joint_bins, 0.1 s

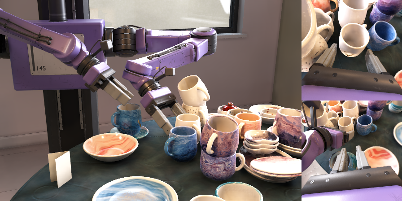R joints 120 1 67 95 92 22 19, 444 241 135, 23 74 -63, 96 -26 5, 26. L joints 112 83 56 139 -3 111 71, 453 388 50, 55 54 -64, 72 -69 4, 77. Torso joints 548. Camera 1350 237 414, -95 8 -30, 8 100 0

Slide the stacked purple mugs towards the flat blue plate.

116 130 132 117 133 128 115 98 133 123 131 128 133 137 121 209 128
